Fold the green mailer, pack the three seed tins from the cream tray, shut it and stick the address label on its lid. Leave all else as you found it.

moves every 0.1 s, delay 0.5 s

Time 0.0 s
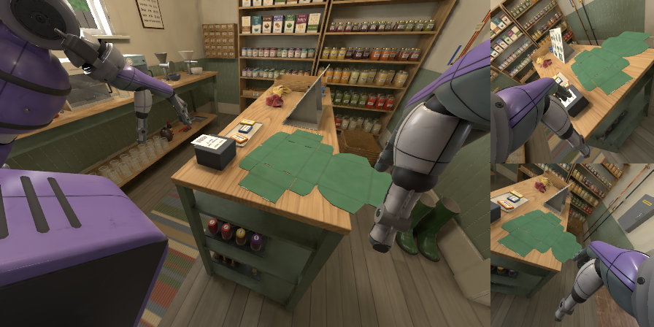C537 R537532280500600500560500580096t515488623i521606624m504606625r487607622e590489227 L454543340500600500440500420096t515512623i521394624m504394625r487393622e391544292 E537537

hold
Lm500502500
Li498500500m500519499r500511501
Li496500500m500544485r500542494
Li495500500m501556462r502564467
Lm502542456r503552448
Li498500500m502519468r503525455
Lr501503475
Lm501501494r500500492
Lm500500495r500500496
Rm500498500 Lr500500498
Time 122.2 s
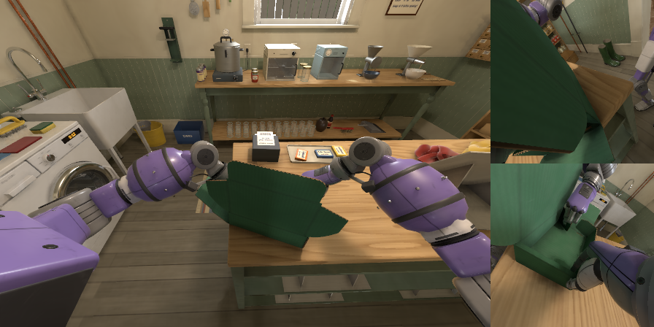C542 R551611327505599489406508534004t512539625i516573625m506544568r490540565e592573258 L497617322500600501405500530000t511463624i518453624m506455563r490457556e414577293 E520542

Rt503509497i501492498m500500497r500500497
Rt502508498i500497500m500500497r500500497 Lt509478491
Rt502507498i500499500m500500497r500497500
Rr500500506
Ri500497500
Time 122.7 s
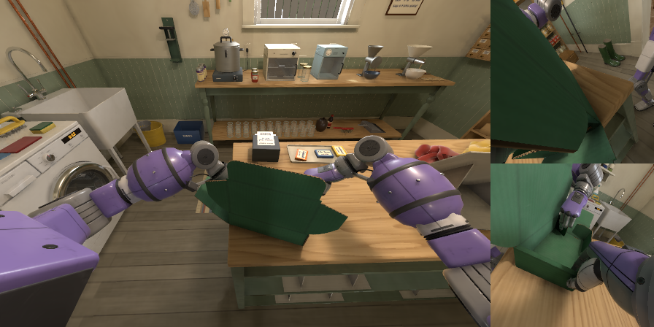C542 R551611328494598484406500534002t513541624i515572625m506544571r490541564e590573260 L497617322500600501405500530000t512463624i518453624m506455563r490457556e414577293 E520542

Rr499501507
Rr499501507
Ri501497499r499501507
Rr500502507
Rr500503507
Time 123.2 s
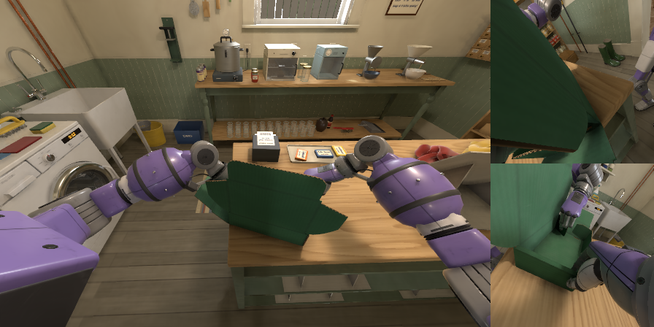C542 R551611329494598484406500534002t512541625i515571625m506544566r490539565e590573260 L497617322500600501405500530000t512463624i518453624m506455563r490457556e414577293 E520542

Rr500503507
Rt502507498r500503507
hold
Rr500504507
Rr499505507 Lt510478492
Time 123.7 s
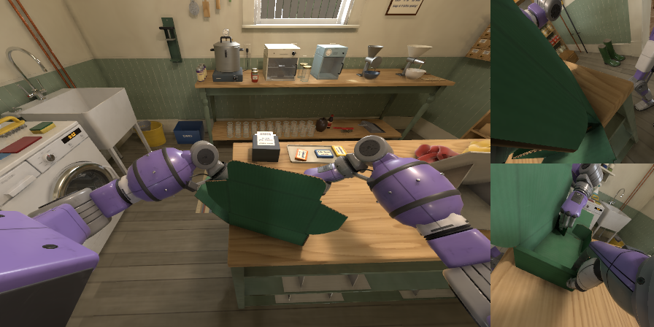C542 R551611329494598484406500534002t513541625i516571625m506544566r489541576e590573260 L497617322500600501405500530000t512463624i518453624m506455563r490457556e414577293 E520542

R499501501r499505507
Rr500505507
Rr501506507
hold
R499503501497500500500
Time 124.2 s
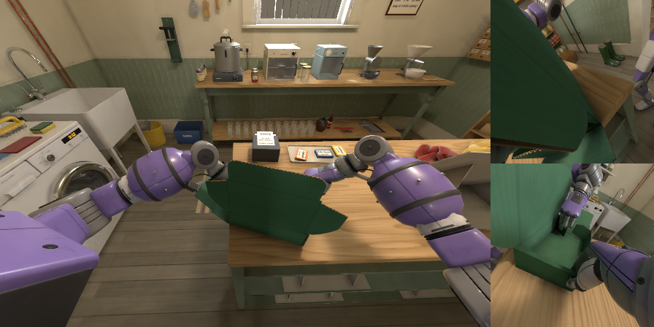C542 R551611329494599484406499534002t513540625i516571625m506544566r489544584e590573260 L497617322500600501405500530000t512463624i518453624m506455563r490457556e414577293 E520542

R500503503490498502500
R501504504484497505500
R501504505483497505500r500501504
R501502504486497504500r500500503 Lt511477491i503515493
R500501502492498502500r500500503
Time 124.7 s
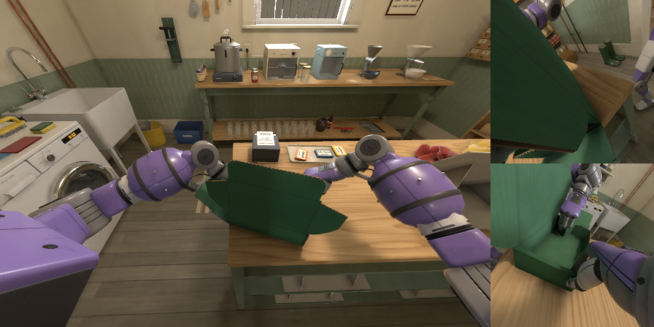C542 R551611329493599484406499534002t514541625i516571625m506544566r488548589e590573260 L497617322500600501405500530000t512463624i518453624m506455563r490457556e414577293 E520542

Rr500500503
Rr500500503
Rr499500503
Rr499500503
Rr500501504
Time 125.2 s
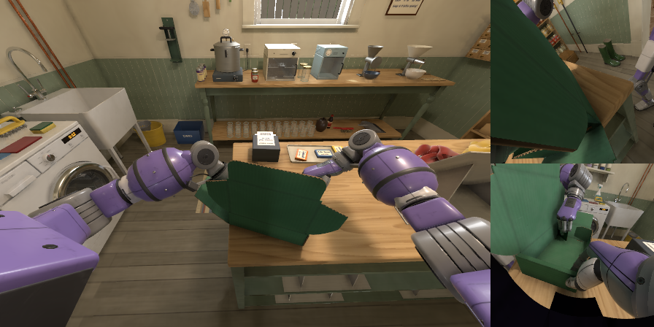C542 R552611330487591461405499530001t515541625i516571625m506544566r489551595e581566271 L497617322500600501405500530000t512463624i517452624m506455563r490457556e414577293 E520542

Rr501502504
Rr501502504
Rr501495501
Rr500498502
Rr499498502
Rr499501503
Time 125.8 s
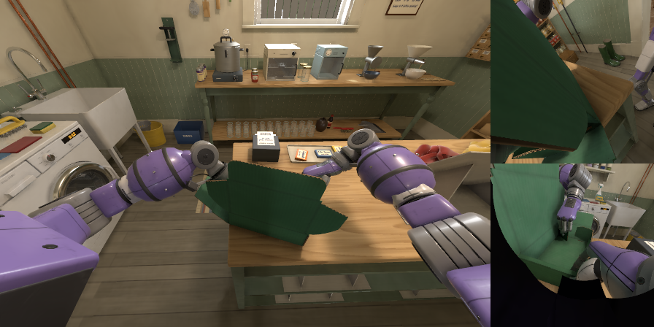C542 R552611330487591460404500530001t515541625i516571625m506544566r488552601e579565273 L497617322500600501405500530000t512463624i517452624m506455563r490457556e414577293 E520542

Rr499503504
Rr499505505
Rr500507505
hold
hold
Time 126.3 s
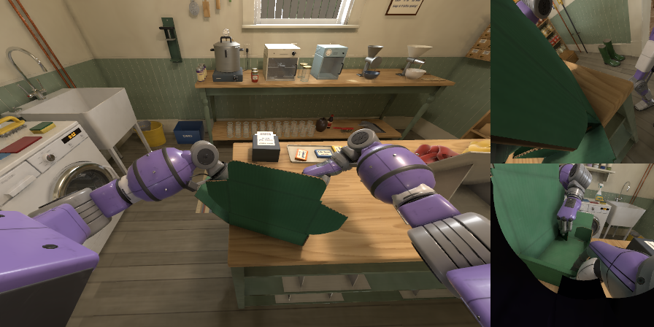C542 R552611330487591460404500530001t515541625i516571625m506544566r488550605e579565273 L497617322500600501405500530000t512463624i517452624m506455563r490457556e414577293 E520542

hold
Lt512477491i503514493
R500501500502500499500
R499501499508500497500
R499502497513500496500
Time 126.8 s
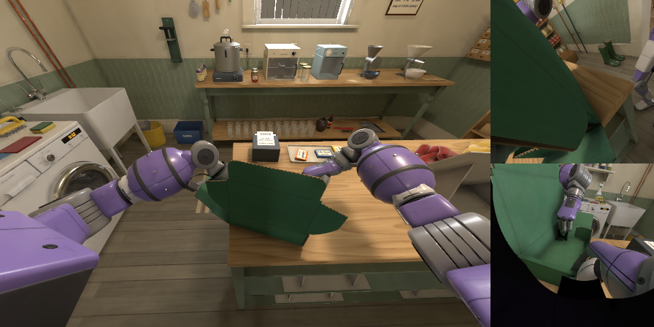C542 R552611330487591460404500530001t515541625i516571625m506544566r488555610e579565273 L497617322500600501405500530000t512463624i517452624m506455563r490457556e414577293 E520542

R499502497515500496500
R498503497515500495500
R498503497515500495500
R498503497512499497500
R499503498507500499500
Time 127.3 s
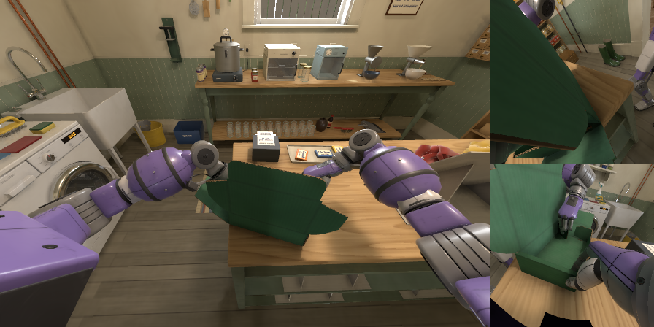C542 R552611329490594467405500530001t515542625i516571625m506544566r488557611e582567270 L497617322500600501405500530000t512463624i517452624m506455563r490457556e414577293 E520542

R499503499502500500500
hold
hold
Rt504517491i504494501r500507500
Rt504518491r501506499
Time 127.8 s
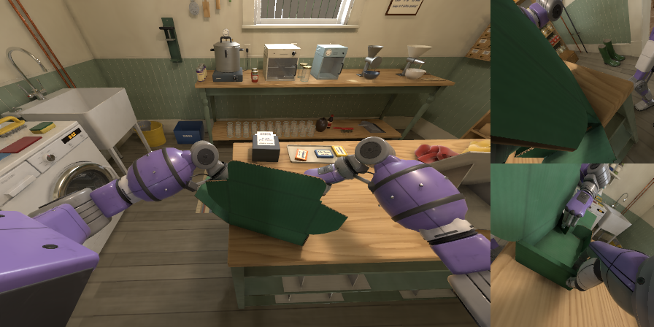C542 R552611329498600493404500530000t514542624i516571625m506544566r488558611e591574258 L497617322500600501405500530000t512463624i517452624m506455563r490457556e414577293 E520542

Rr502509502
Rt503515493r503511504
Ri500494499r503511503
Rt503513493r502511503
Rr500511502
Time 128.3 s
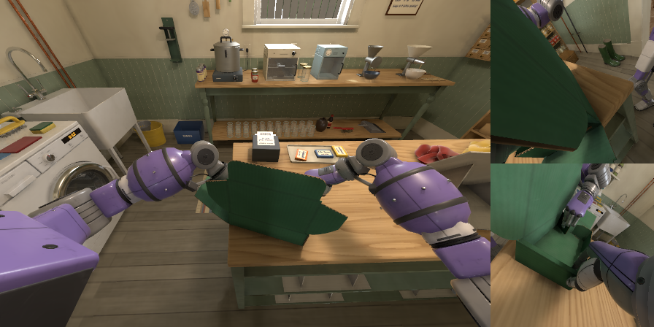C542 R552612329498600494405499530000t515544623i518570626m506544566r488561611e592574257 L497617322500600501405500530000t512463624i517452624m506455563r490457556e414577293 E520542

hold
hold
R497501500r498503501
R497502500r496504501
R498503500r495505501
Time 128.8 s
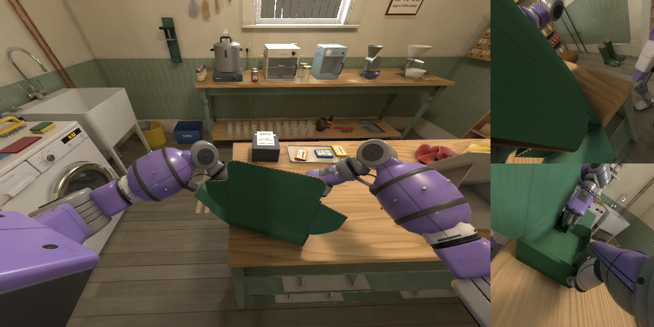C542 R552612329498600494405500531000t516546622i519569626m506544566r490572614e592574257 L497617322500600501405500530000t512463624i517452624m506455563r490457556e413577293 E520542

hold
R499504500r499502500 Lt513476490i503513494
R499505501r503499499
R499505501
R500506500r505495499
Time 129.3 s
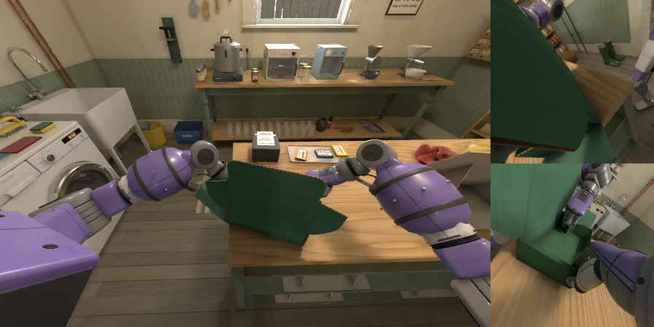C542 R552612329497600494405499530000t515546621i519568626m506544566r487580616e592574257 L497617322500600501405500530000t512463624i517452624m506455563r490457556e413577293 E520542

R500507500r504492499
R501508500r504490499
Rr502491499
Rr501495500
Rr498500501
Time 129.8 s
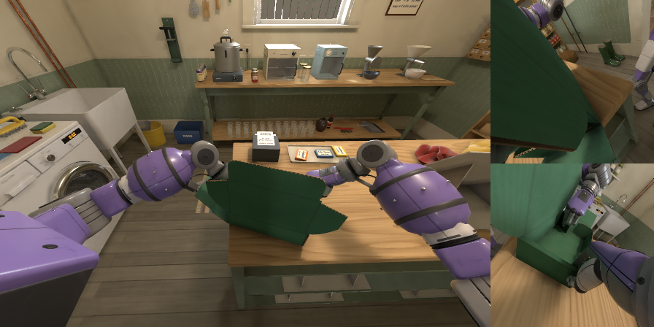C542 R553613329497600494405499530000t516547621i519568626m506544565r487583616e592575257 L497617322500600501405500530000t512463624i517452624m506455563r490457556e414577293 E520542

hold
Rr498506500
R501510500r498509500
R500512500
R500514499498500499500r499508499
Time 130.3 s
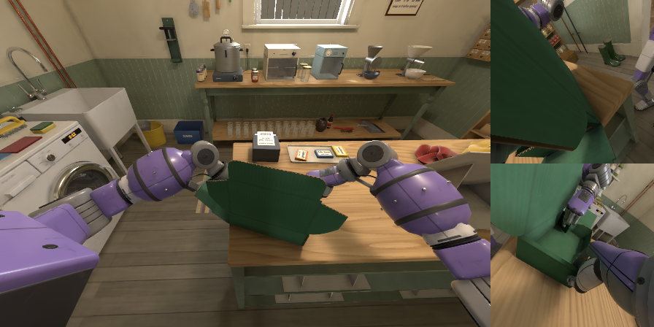C542 R553613329497600495404499530000t516547621i519568626m506544565r490575616e592575257 L497617322500600501405500530000t512462624i517452624m506455563r490457556e414577293 E520542

R501516499r500504499
R501518499r502500500
R501520498
R501522498
R501524498r501491500
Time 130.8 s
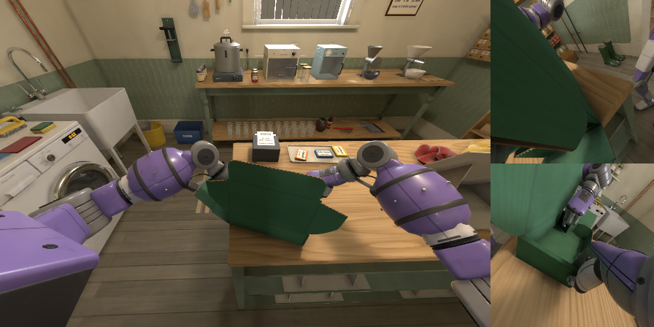C542 R553613329497600495404499529000t516547621i519567626m506545565r487583616e592575257 L497617323500600501405500530000t512462624i517452624m506455563r490457556e414577294 E520542

Ri501496500
R502524497i501496500r501491500
Rr501492499
Ri501495499
Rr501498500
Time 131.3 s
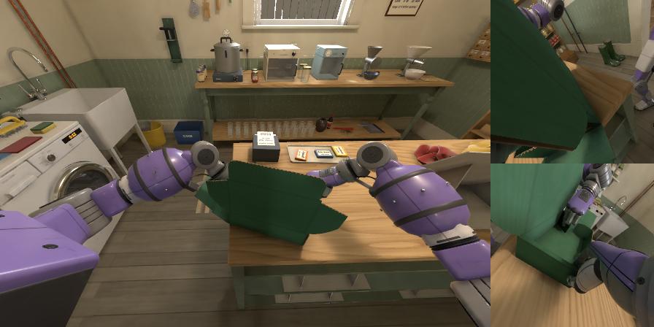C542 R553613330497600497404498529000t516546621i519566626m506545563r488584616e592575257 L497617323500600501405500530000t512462624i517452624m506455563r490457556e414577294 E520542

hold
R503522497
R502518498495500498500
R501512499495500497500
R500506501496500497500
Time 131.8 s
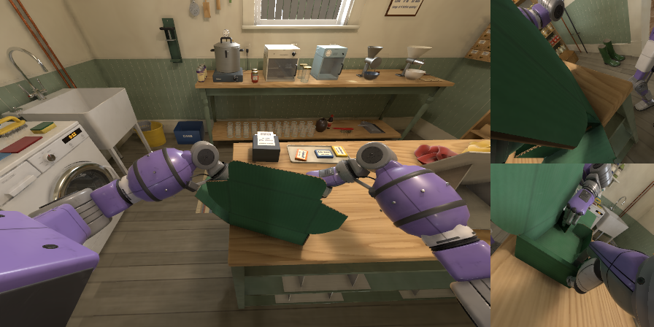C542 R553613330497600497404498529000t517545621i521565626m506545562r489575616e592575257 L497617323500600501405500530000t512462624i517452624m506455563r490457556e414577294 E520542

R500501502496500497500r499506500e499493506
R499499502495500492500r499509500
R498499502495500487500r498509500
R497499502495500485500i500493498r499509499
R497498502494500485500r500504500
R497499502494500485500t501511495r501499500
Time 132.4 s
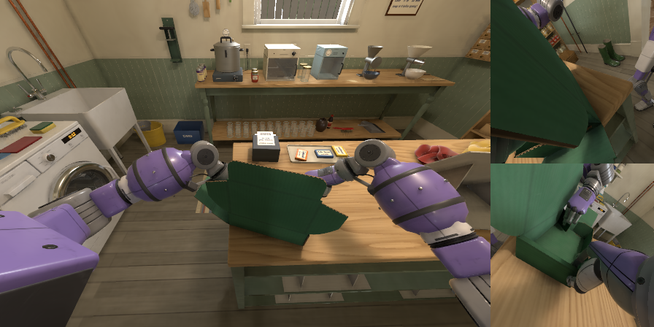C542 R553613329500600494404502529000t517546621i521566626m506544564r489575616e592574257 L497617322500600501405500530000t513462624i517452624m506455563r490457556e414577293 E520542

R497499502495500485500
R499499502497500490500
R500500501
hold
hold
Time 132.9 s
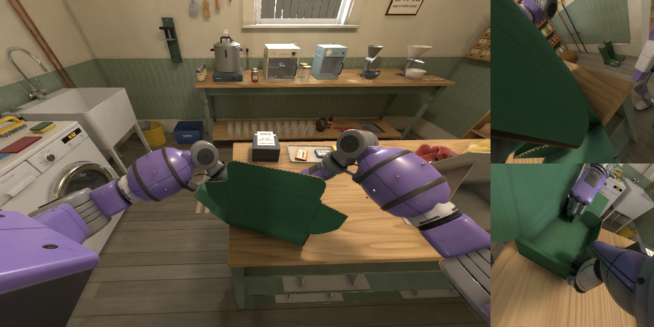C542 R553612329524596486408527528000t517546621i522568626m506544565r487587616e589569264 L497617322500600501405500530000t513463624i517452624m506455563r490457556e414577293 E520542

hold
R501501500502497506500
R502501499504495513500
R501501498505495515500
R501501498505495515500
R500501499505494515500
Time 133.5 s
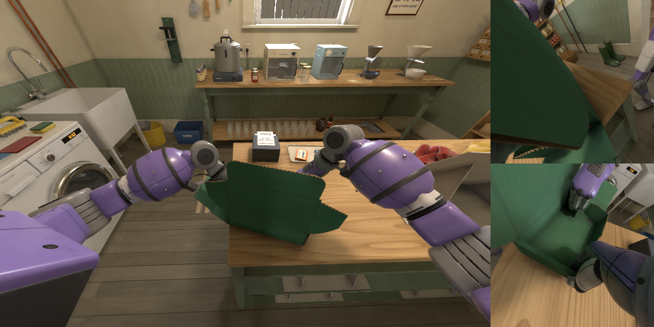C542 R552611330535592483412539527000t517546622i522568626m506544565r487584616e586566268 L497617322500600501405500530000t513463624i517452624m506455563r490457556e414577293 E520542

R500501499505495514500
R499501499503497509500
R498501500 Lt504479492i503517492
hold
R498501500499499500500
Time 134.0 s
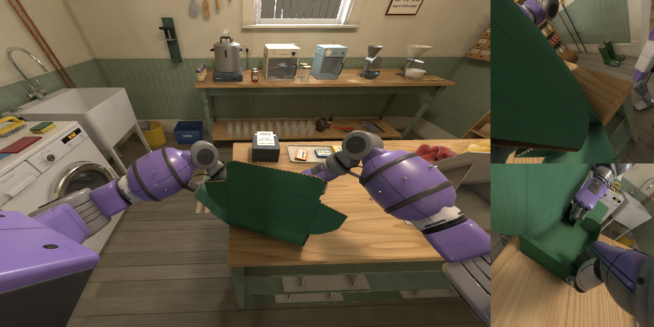C542 R553612329514599492404515522000t517546621i522567626m506544566r487584616e590570262 L497617322500600501405500530000t513463624i517452624m506455563r490457556e413577293 E520542

R498501500499499499500
R499501500
R499500500500499498500
R499500500
R499500500
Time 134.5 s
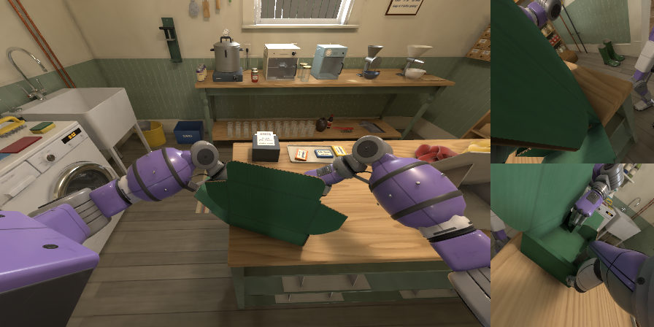C542 R553612329503600496402504519000t517546621i522567626m506544566r487584616e591572259 L497617322500600500405500530000t512463624i518453624m506455563r490457556e413577293 E520542

Lt507478492
hold
hold
R499504500
R500507500
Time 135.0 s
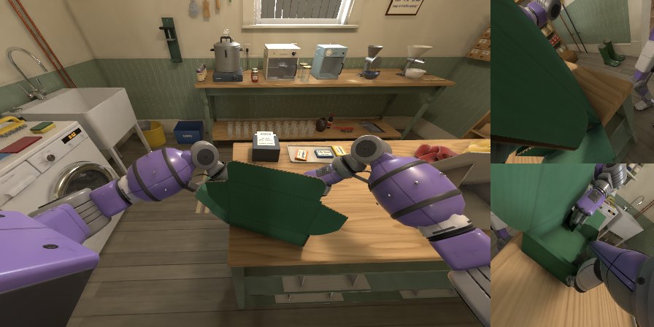C542 R553612329506600496402506519000t518547621i522567626m506544566r487584616e591572259 L497617322500600501405500530000t512463624i517453624m506455563r490457556e414577293 E520542

R500508500
R500511500
R500514500
R500516500498500499500
R501519500
R501522499
Lt509478491
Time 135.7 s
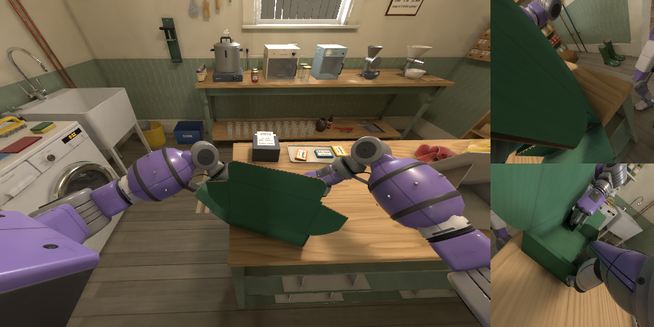C542 R553613329505600497402506519000t518547621i522567626m506544565r487584616e591573259 L497617322500600501405500530000t512463624i517453624m506455563r490457556e414577294 E520542

hold
R502521499
hold
hold
R502515499497501498500
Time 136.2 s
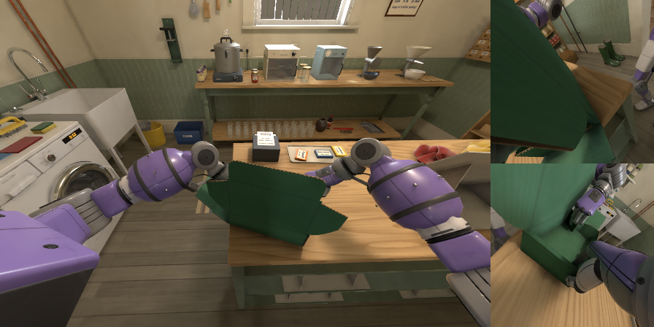C542 R553614330504600498402504519000t518545621i522565626m506545563r487583616e591573260 L497617323500600501405500530000t511463624i517453624m506455563r490457556e414577294 E520542

R503510498
R503505498498502499500
R503501497500503500500 Lt505479492
R502500497505503500500
R502500498510504501500i499492498
R501500498512504501500e513506477
R501500498512504501500
R501500499508502501500t500510495
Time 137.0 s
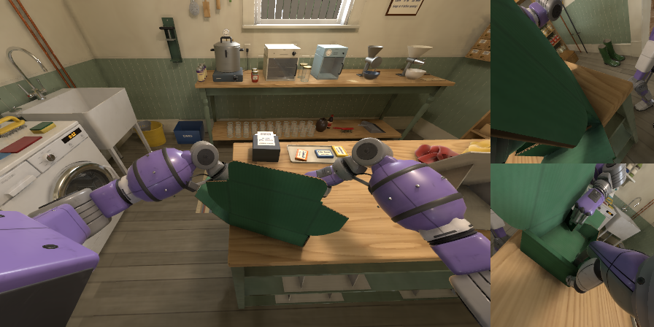C542 R553613329504600498402505520000t518546621i522566626m506545564r487584616e592573258 L497617322500600501405500530000t512463624i517453624m506455563r490457556e414577293 E520542

hold
R501504501
R501507501
R501509500
R502512500
